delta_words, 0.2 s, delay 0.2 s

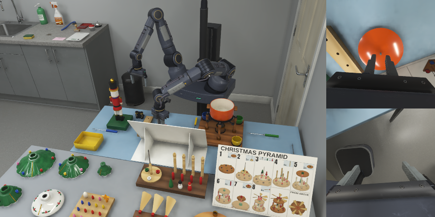R -239 1011 1781, 0 100 0, -86 0 50, 110. L -81 1089 1365, 0 100 0, 70 0 -72, 24. Base. Camera 1902, -4 58 82, 100 6 0

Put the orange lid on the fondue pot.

R right 0 L right 1 down 30 tipaway 0 close 24 B500500500
